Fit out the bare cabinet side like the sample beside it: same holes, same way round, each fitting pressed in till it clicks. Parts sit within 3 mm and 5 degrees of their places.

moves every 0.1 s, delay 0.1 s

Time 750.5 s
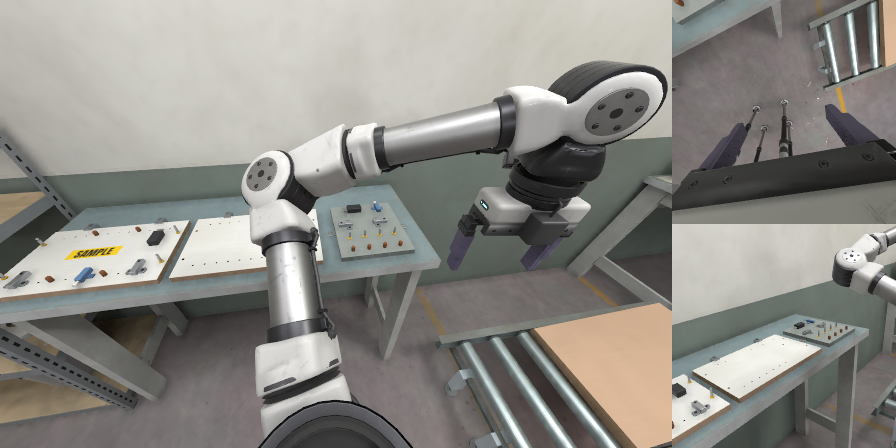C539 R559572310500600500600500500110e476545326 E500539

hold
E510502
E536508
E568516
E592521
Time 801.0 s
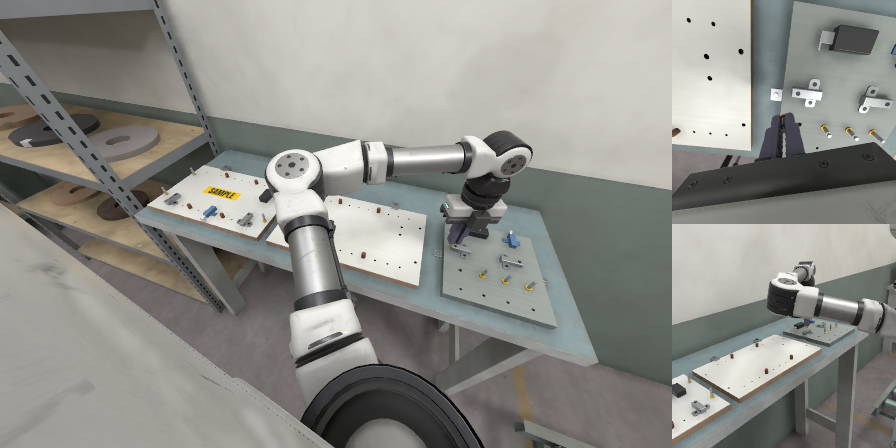C546 R570610343500600500600500500006e480558329 E528546

R482502541
R485507533
R489512523
R494515514
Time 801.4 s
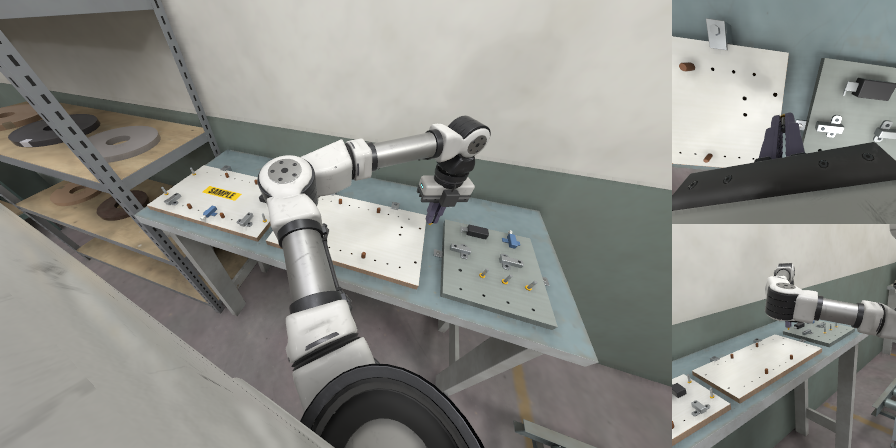C546 R562611360500600499600500500006e478561329 E528546

R497515507
R499513503
R500509501
R501505500
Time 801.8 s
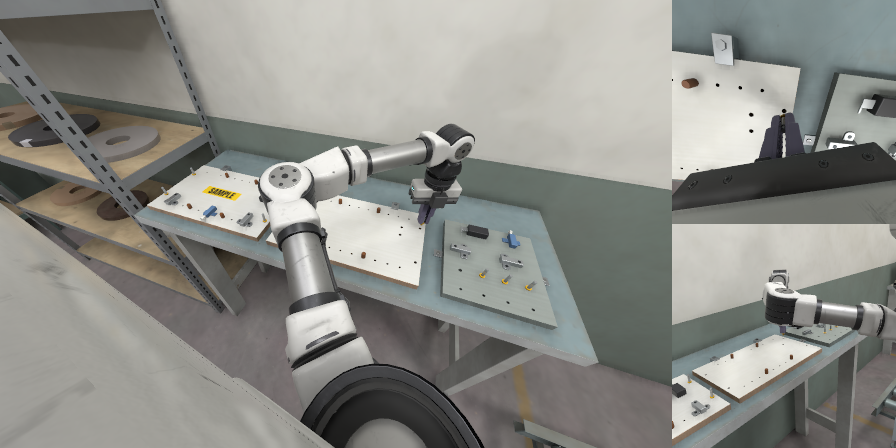C546 R560617364500600500600500500006e477564329 E528546

hold
R500501499
hold
hold
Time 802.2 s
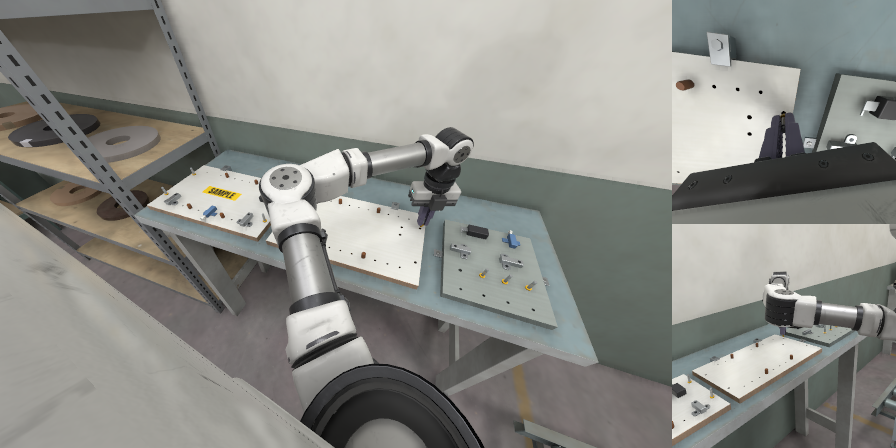C546 R560619364500600500600500500006e477564329 E528546

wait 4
R500502501
R500504501
R500505500
R500505500
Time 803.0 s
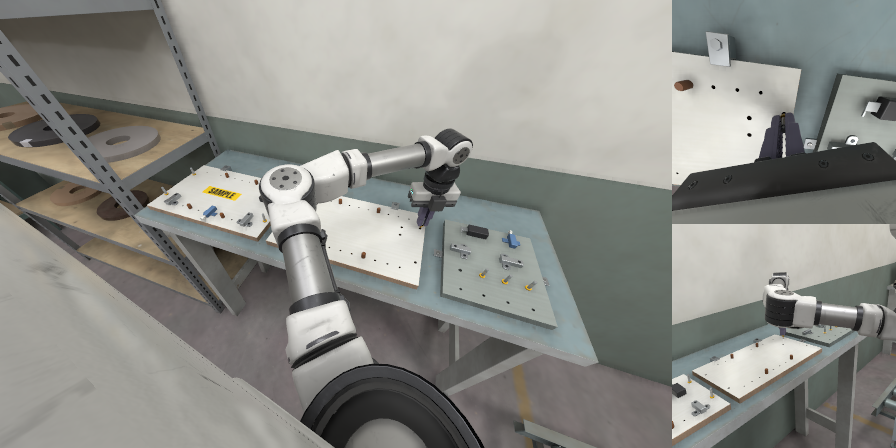C546 R560620364500600500600500500006e477565329 E528546

R500505500
R500505500
hold
R500501500
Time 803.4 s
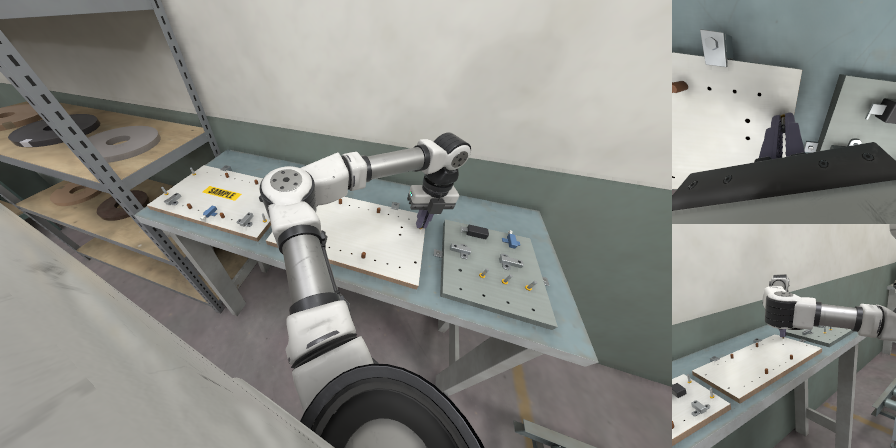C546 R560622364500600500600500500006e477566329 E528546

hold
hold
R500505500
R500510500
R500514500
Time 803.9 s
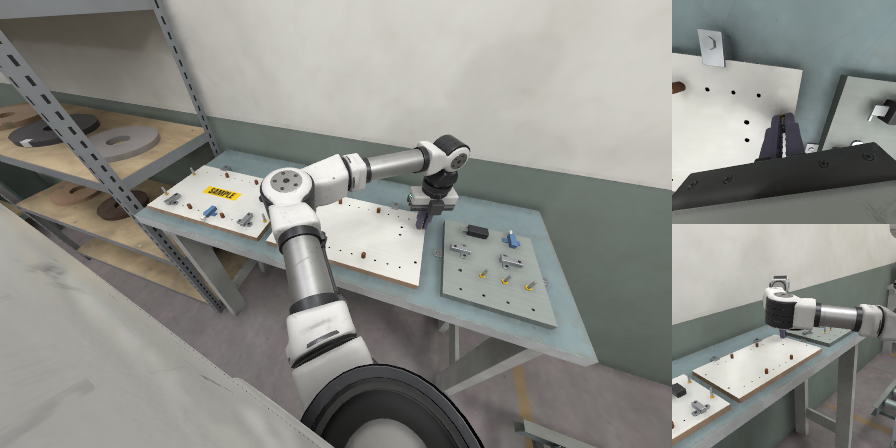C545 R561623364500600500600500500006e477567330 E528546

R500518500
R500519500
hold
hold
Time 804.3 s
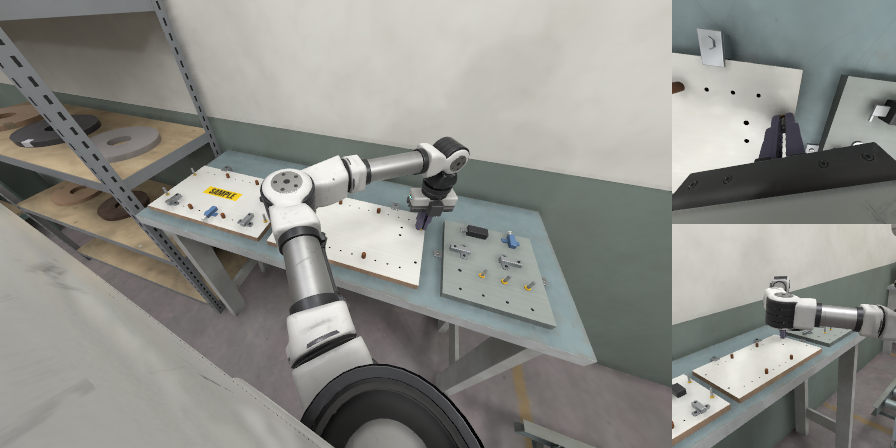C545 R561624365500600501600500500006e477567330 E528546

hold
R500510501
R500504501
R500501500
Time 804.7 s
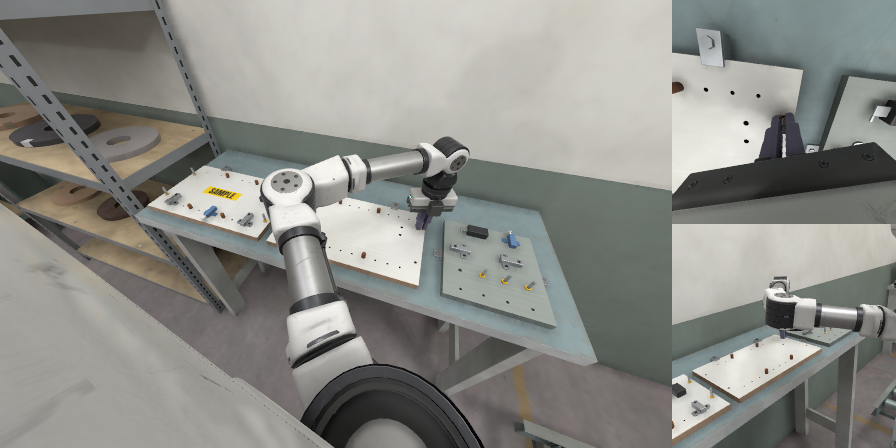C545 R560623364500600500600500500006e477567330 E528546

R500498500
hold
hold
R500498500500500500514
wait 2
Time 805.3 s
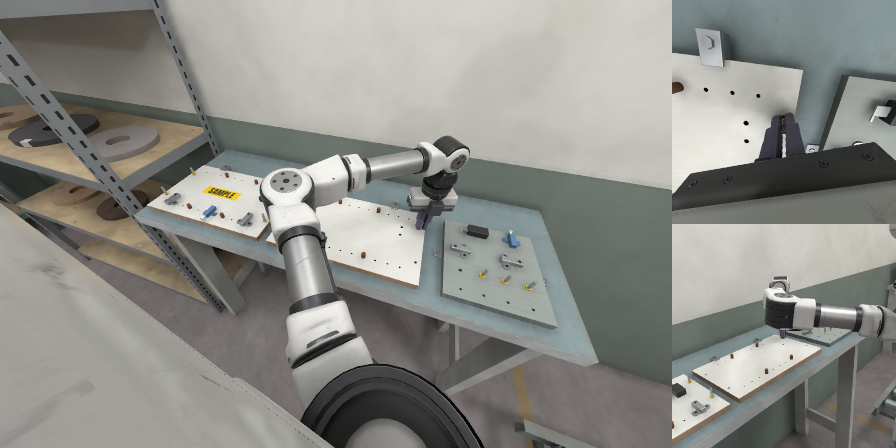C546 R560623364500600500600500500006e477566329 E528546

hold
R500498500
hold
R500497500
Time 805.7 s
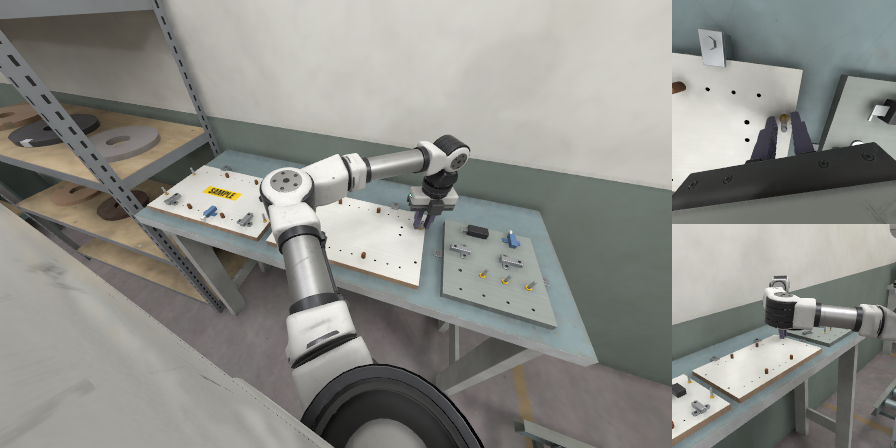C546 R560623364500600500600500500020e477566329 E528546

R500490500
R500483499
R501478498
R505481493
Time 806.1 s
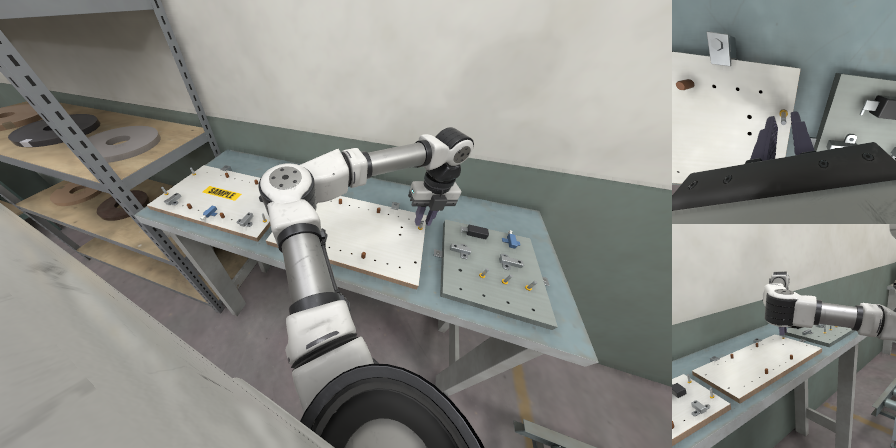C546 R560618364500600500600500500020e477564329 E528546

R511490486
R517497476
R523500466
R528500458
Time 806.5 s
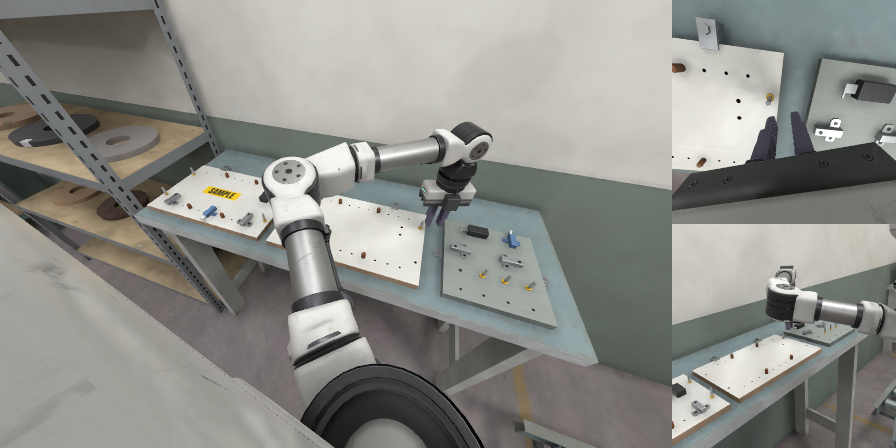C546 R566613356500600500600500500020e479561329 E528546

R531500455
R532500455
R530500456
R526500461
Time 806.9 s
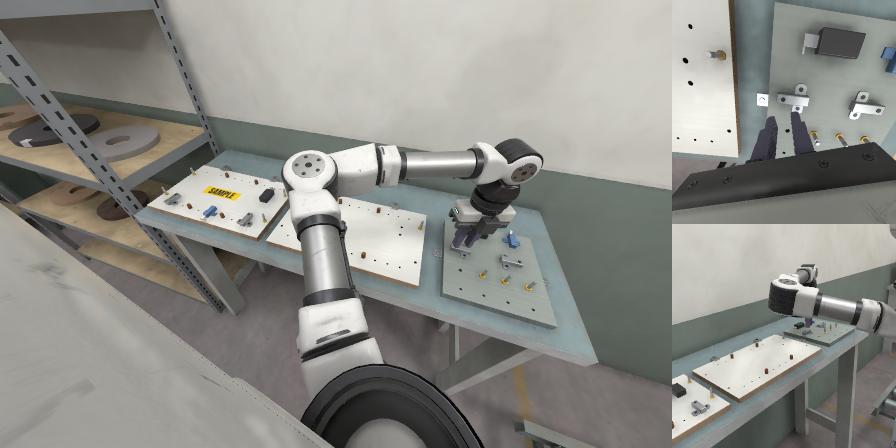C546 R579613337500600500600500500020e487559331 E528546

R522500468
R516503477
R510508486
R505513493
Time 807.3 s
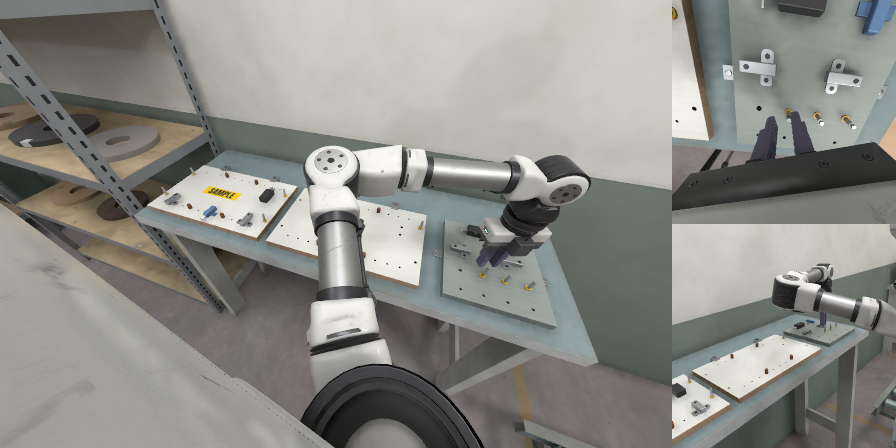C546 R587614325500600500600500500020e496558332 E528546

R502516497
R500516499
R500514500
R500510500
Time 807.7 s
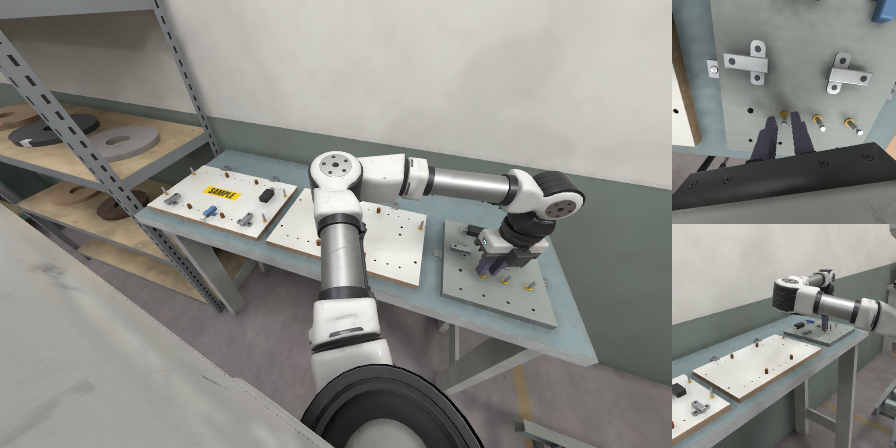C546 R588621324500600500600500500020e498560333 E528546

R500506500
hold
hold
R500500501
hold
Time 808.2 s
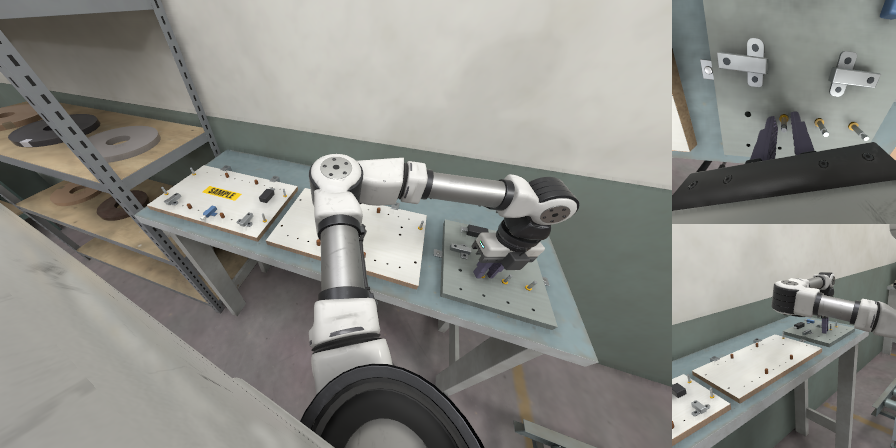C546 R588623324500600500600500500020e498562333 E528546

hold
hold
hold
hold
R500500500500500500480
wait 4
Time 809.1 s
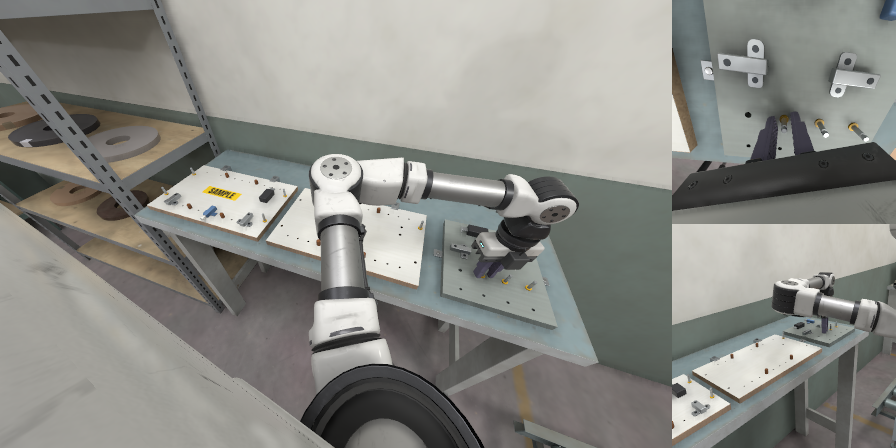C546 R588623324500600500600500500013e498562333 E528546

hold
R500496500
R500490500
R498481500
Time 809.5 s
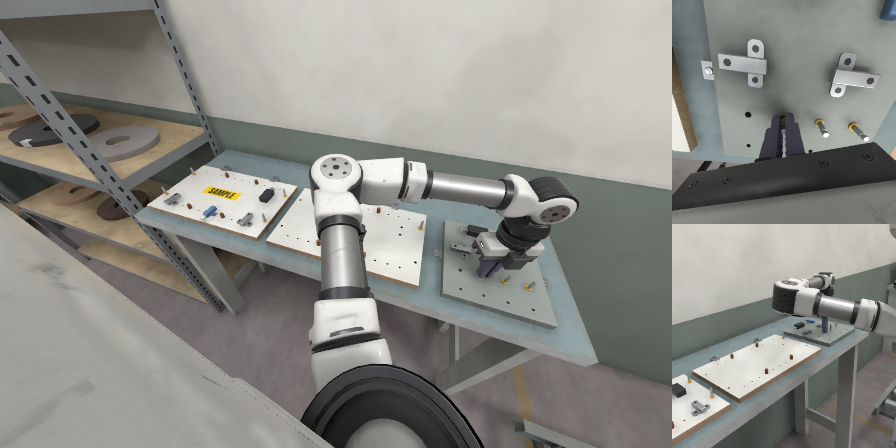C546 R588622324500600500600500500006e498562333 E528546

R494472501
R486473504
R475482506
R464491509
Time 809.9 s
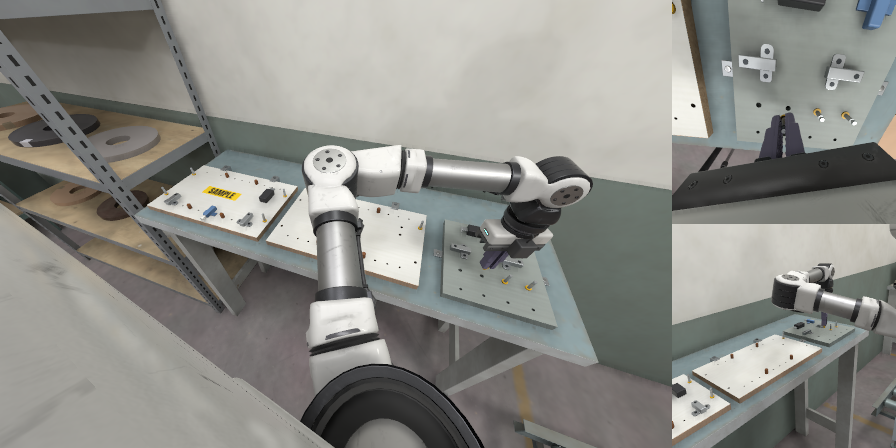C546 R585612325500600500600500500006e494557332 E528546

R454496512
R449499514
R449500514
R456503512
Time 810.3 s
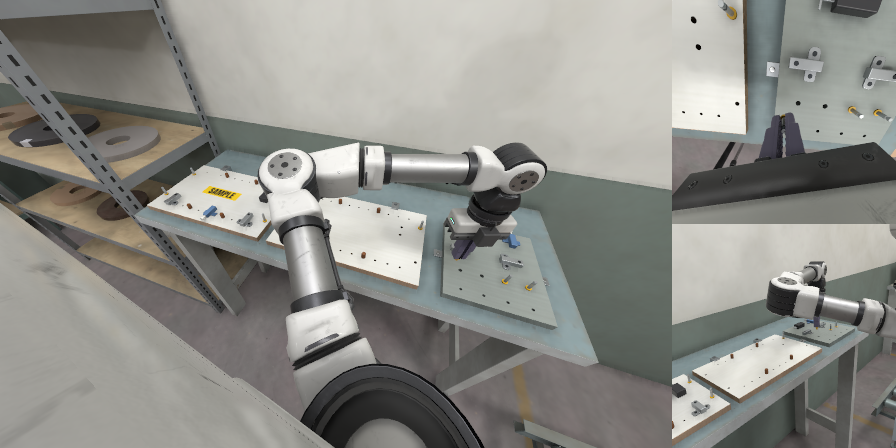C546 R567610330500600500600500500006e476557327 E528546

R465507509
R475512506
R484515504
R492515502
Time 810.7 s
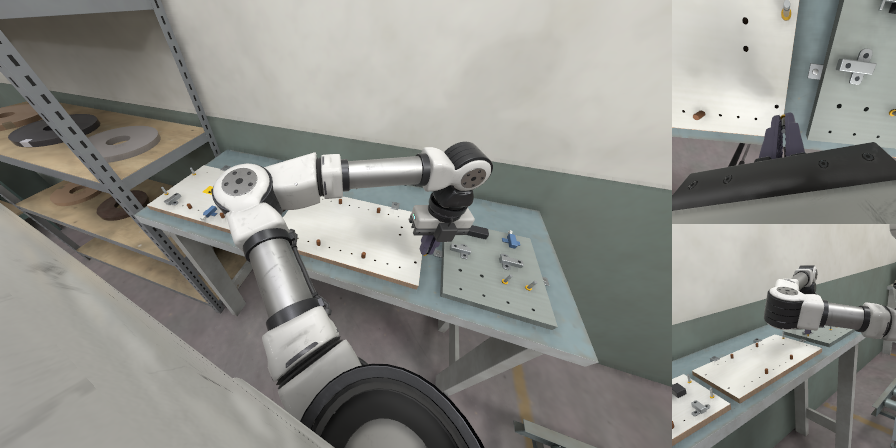C546 R551613334500600500600500500006e462561321 E528546

R497513501
R500509500
R500506500
hold
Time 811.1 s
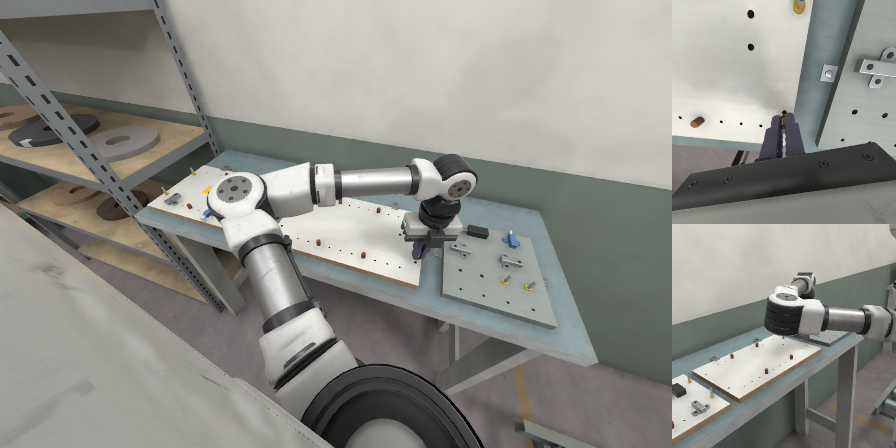C546 R549618334500600500600500500006e460564321 E528546

hold
hold
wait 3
R501502500
R501504500
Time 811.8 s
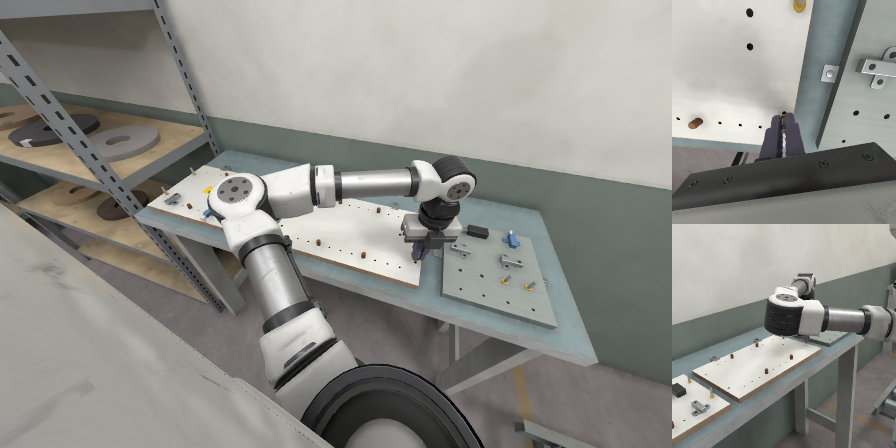C546 R549619334500600500600500500006e460564321 E528546

R501505500
R500506500
R500506501
R500505501
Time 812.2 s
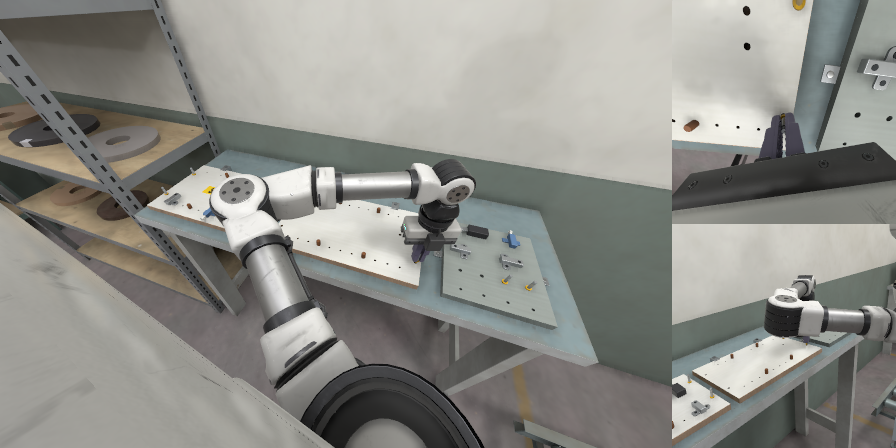C546 R550621334500600500600500500006e460565321 E528546

R500503500
hold
hold
hold
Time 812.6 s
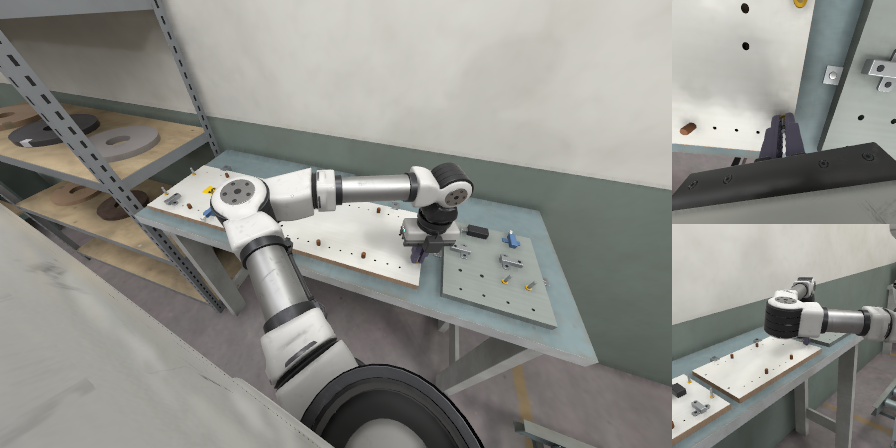C546 R549622334500600500600500500006e460565321 E528546

R500505500
R500510500
R500513500
R500518500
R500518500
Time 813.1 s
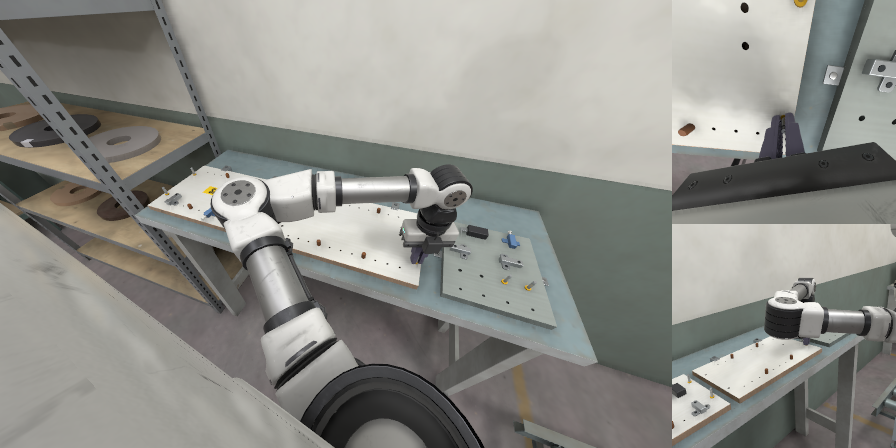C545 R550623335500600501600500500006e460566322 E528546

hold
hold
R500510500
R500504500
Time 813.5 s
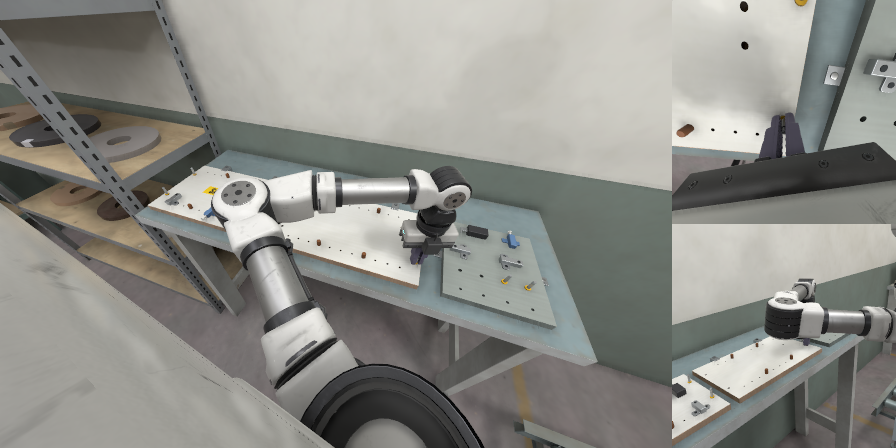C545 R550624335500600501600500500006e460566322 E528546

R500501500
R500498500
hold
hold
R500498500500500500514
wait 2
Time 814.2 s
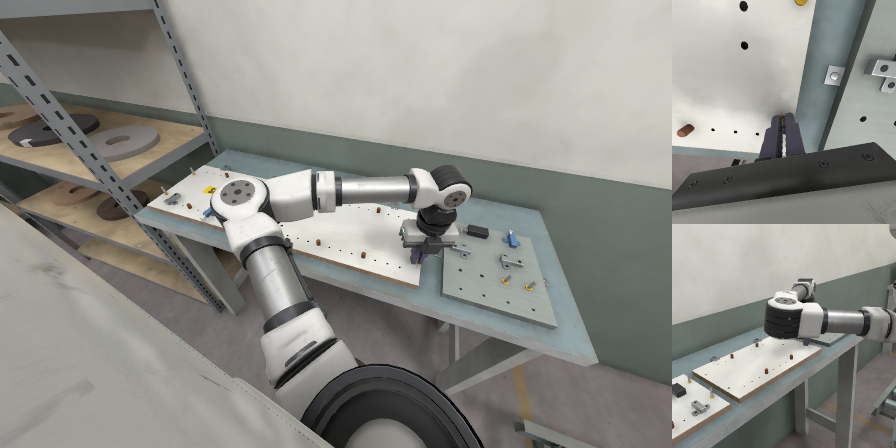C546 R549623334500600500600500500006e460566321 E528546

hold
R500499500
hold
R500499500
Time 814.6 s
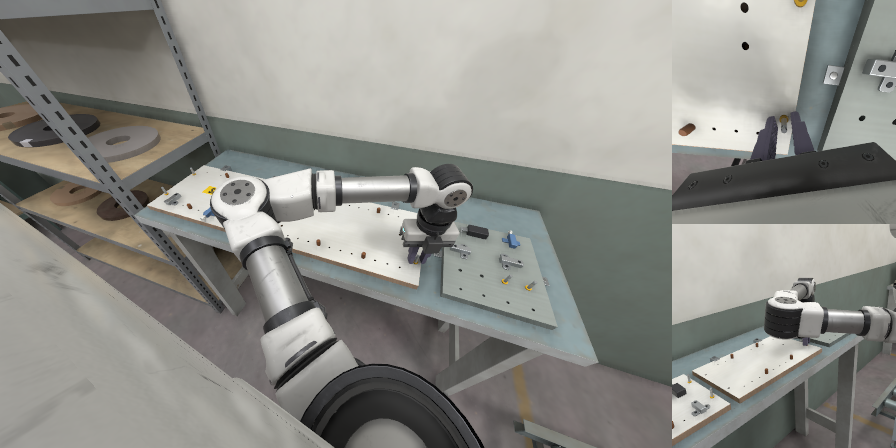C546 R549623334500600500600500500020e460565321 E528546

R500494500
R500488500
R501482499
R503479499
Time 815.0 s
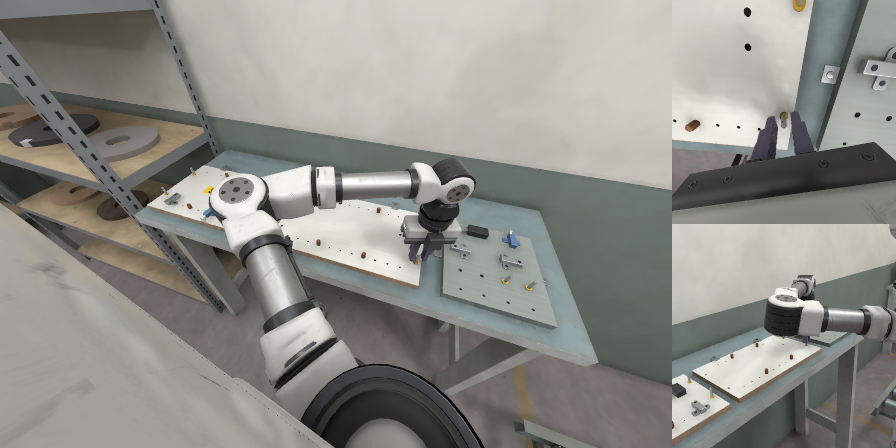C546 R549619334500600500600500500020e460564321 E528546

R510484497
R518492495
R529498492
R538500489
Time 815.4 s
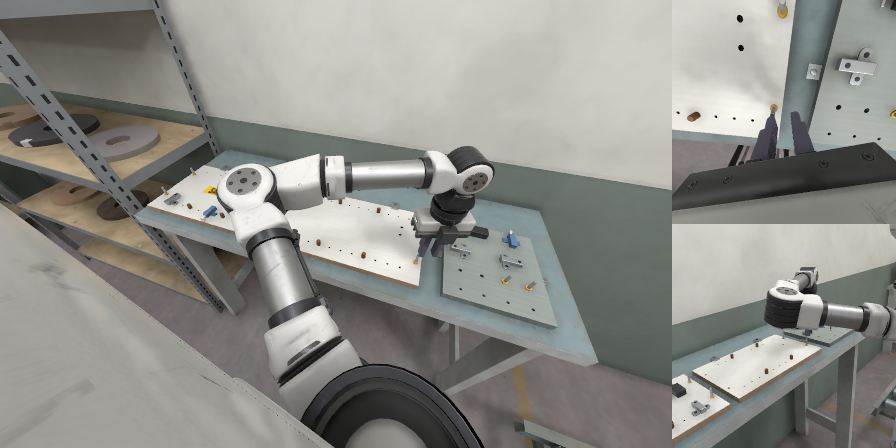C546 R555613333500600500600500500020e464560322 E528546

R546500487
R550500486
R551500485
R551500485
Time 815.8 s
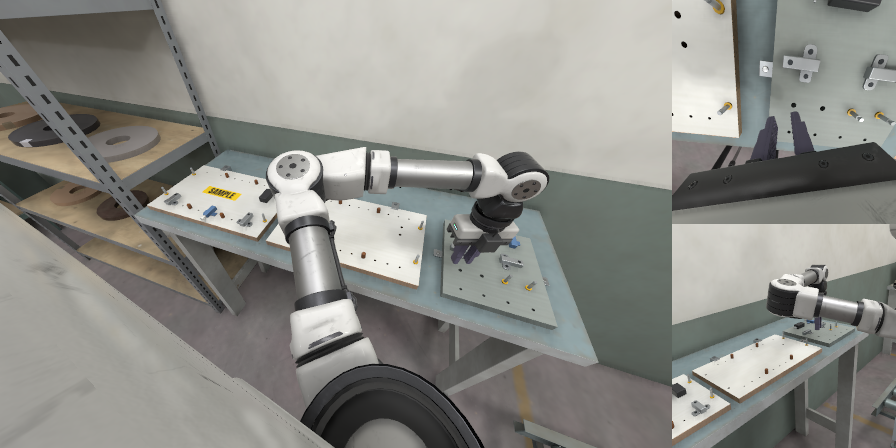C546 R575613327499600500600501500020e482558329 E528546

R547500486500500499500
R541501488
R533501491
R525501493
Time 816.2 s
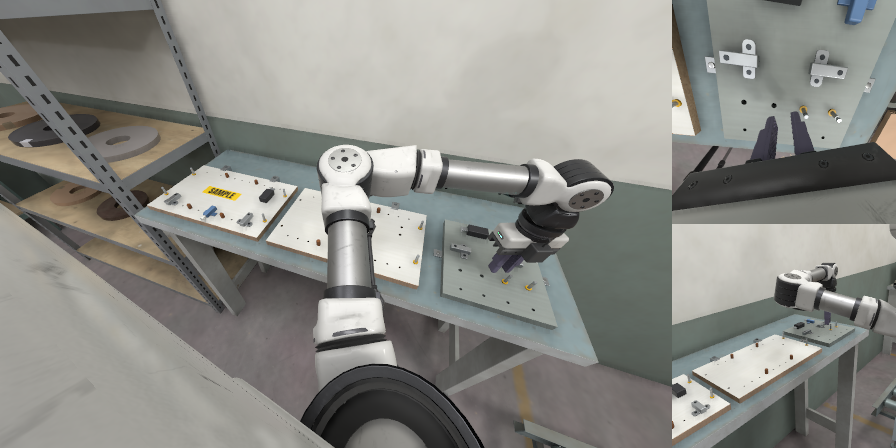C546 R593614321500600500600500500020e502557332 E528546

R516506495
R509512498
R503515499
R501516500
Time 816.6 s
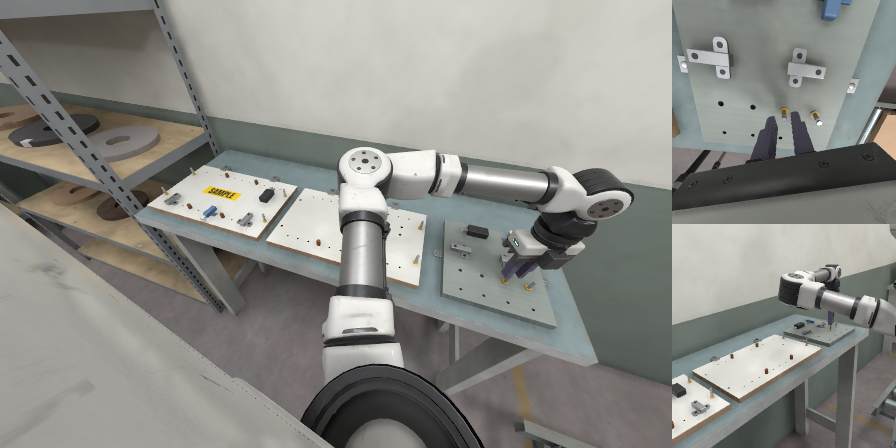C546 R600617320500600500600500500020e510559332 E528546

R500514500
R500511500
R499506500
R499503500
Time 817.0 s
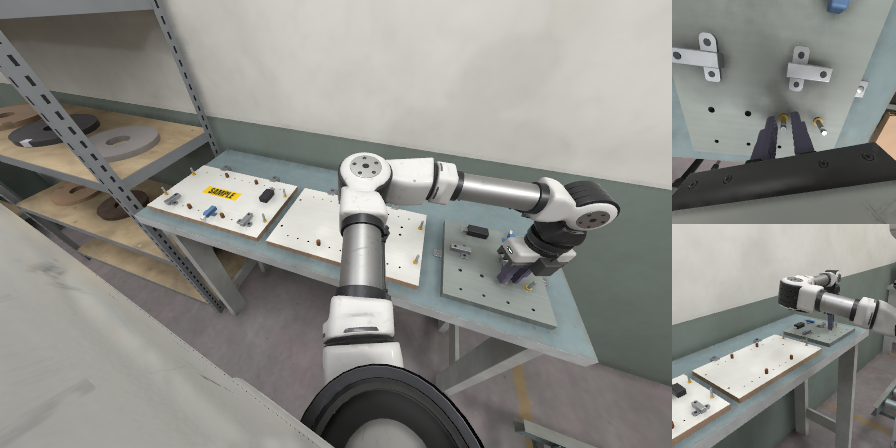C546 R600622320500600500600500500020e510561333 E528546

R500501500
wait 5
R500500500500500500480
hold
hold
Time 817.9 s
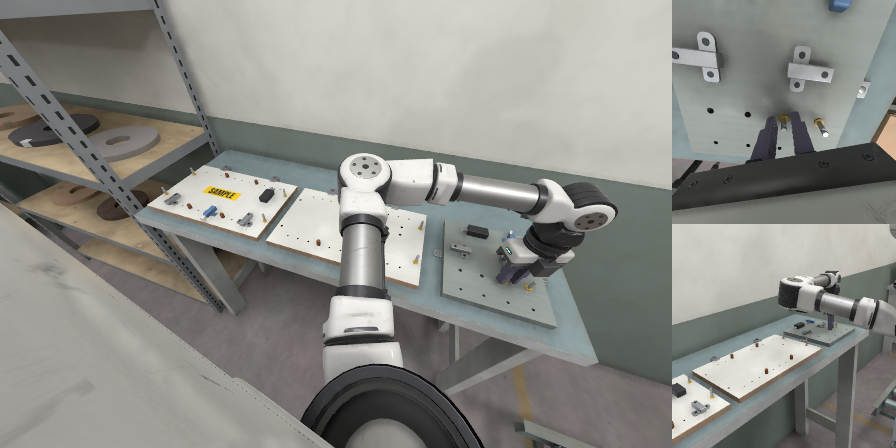C546 R600623320500600500600500500020e510562333 E528546

hold
hold
hold
R500497500
R500490500
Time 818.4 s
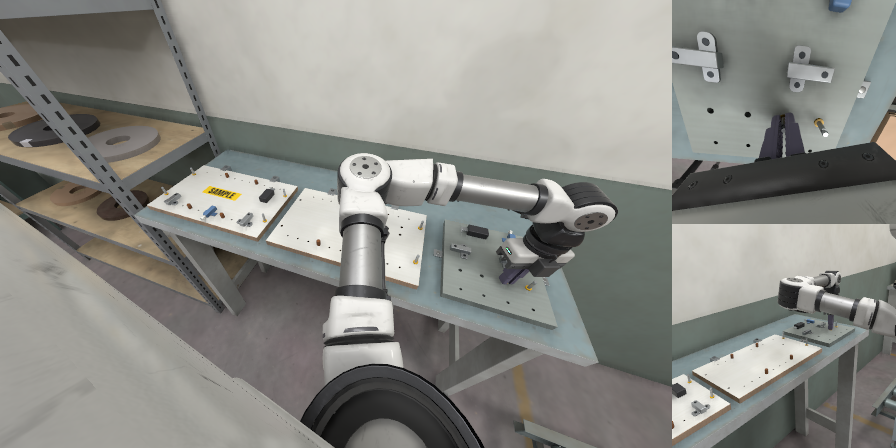C546 R600623320500600500600500500006e510562333 E528546

R498481501
R494472503
R487472507
R477482513
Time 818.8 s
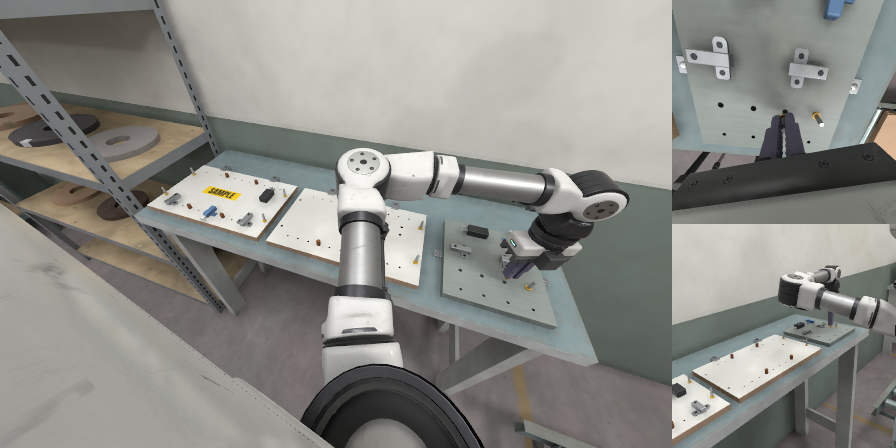C546 R599615320500600500600500500006e508558332 E528546

R467492520
R458497526
R452499528
R450500529
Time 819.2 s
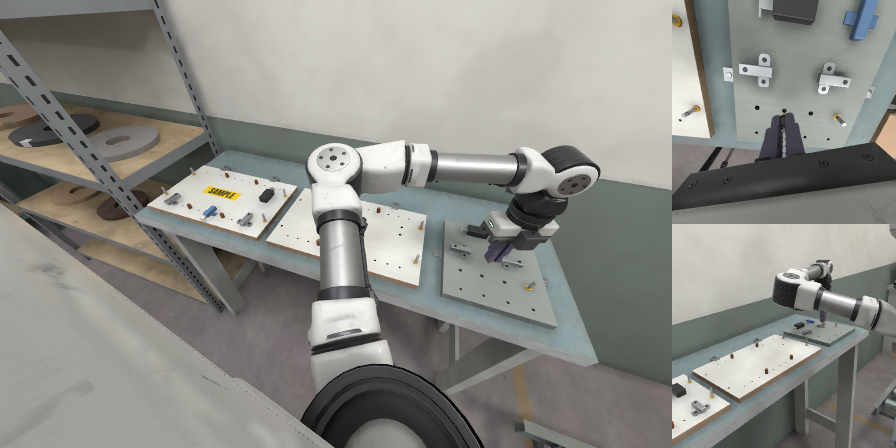C546 R586610328501600500600499500006e495557331 E528546

R450500529
R450501530
R450501530
R449500530
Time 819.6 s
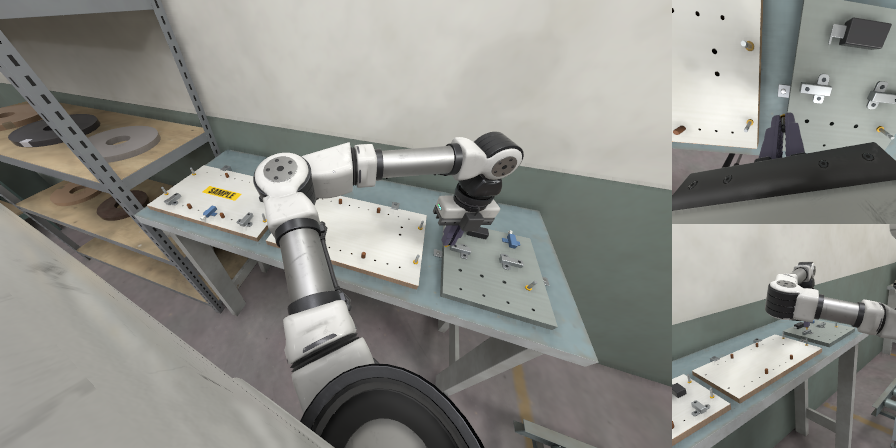C546 R564610341501600500600499500006e475559327 E528546

R450500529
R450500529
R450500529
R450500530
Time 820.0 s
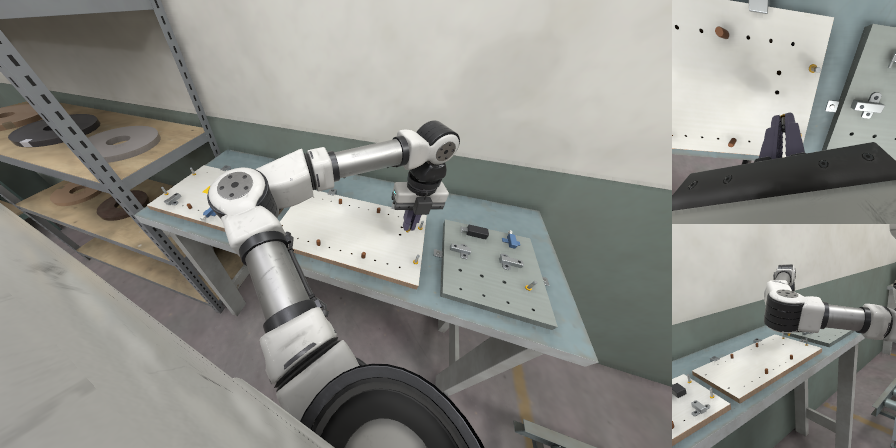C546 R543610353501600500600499500006e459562320 E528546

R450500530
R450500530
R450500529
R450500529
